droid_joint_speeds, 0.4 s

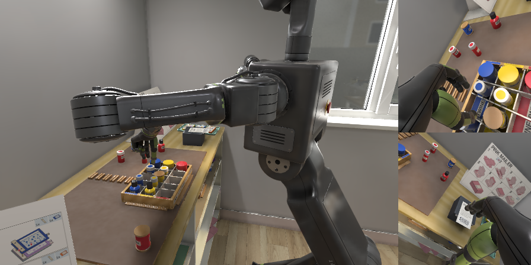R joints 53 84 -41 127 -97 68 -161, 400 -295 1053, -1 -1 -100, 92 40 -1, 96, tips 15 -12 123, 21 106 124, 4 106 125, -13 107 122, -28 104 102. L joints 88 58 -105 123 46 -56 66, 452 185 922, 0 -1 -100, -96 27 -1, 43, tips 15 -18 124, 23 -76 126, 6 -76 125, -10 -40 66, -21 -39 59. Torso joints 442. Base. Camera -171 709 1301, 56 -76 -33, -80 -60 0

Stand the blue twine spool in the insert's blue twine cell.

[0.02, -0.03, 0.01, 0.02, -0.03, 0.04, 0.04, 0.00, 0.000, 0.000, 0.000, 0.000, 0.000, 0.000, 0.000, 0.000, 0.000, 0.000, 0.000, 0.000, 0.000, 0.000, 0.000, 0.00, 0.03, 0.00, 0.01, 0.00, 0.03, -0.02, 0.55, 0.000, 0.000, 0.000, 0.000, 0.000, 0.000, 0.000, 0.000, 0.000, 0.000, 0.000, 0.000, 0.000, 0.000, 0.000, 0.000, 0.102, -0.225, 0.000]
